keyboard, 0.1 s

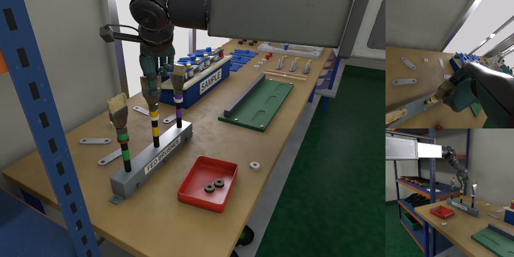R -96 263 598, -1 100 -1, -15 0 99, 11, tips 14 33 122, 24 60 122, 5 59 122, -8 29 64, -17 31 57. Camera 480, 0 53 85, 100 0 0

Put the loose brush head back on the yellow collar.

> i1 e4 x11
